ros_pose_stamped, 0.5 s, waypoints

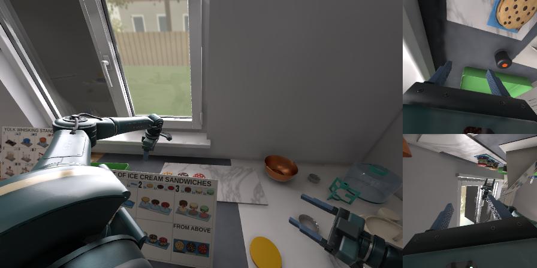R 477 -27 210, 19 97 -16, -94 14 -30, 80. L 375 652 152, -19 28 -94, -82 -57 0, 80. Base. Head 39 30. Camera 100 57 617, 67 54 -50, 63 -78 0
right_pose: {position: {x: 0.4772, y: -0.0268, z: 0.2103}, orientation: {x: -0.568, y: 0.505, z: 0.329, w: 0.560}}
right_gripper: {position: 0.0800}
left_pose: {position: {x: 0.3752, y: 0.6521, z: 0.1523}, orientation: {x: -0.873, y: 0.458, z: 0.149, w: 0.080}}
left_gripper: {position: 0.0797}
base: {forward: 0.0000, left: 0.0000, turn_left: 0.000}
head: {pan: 0.680, tilt: 0.523}

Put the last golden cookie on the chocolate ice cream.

left_pose: {position: {x: 0.3753, y: 0.6665, z: 0.1571}, orientation: {x: -0.872, y: 0.458, z: 0.151, w: 0.083}}
head: {pan: 0.679, tilt: 0.523}
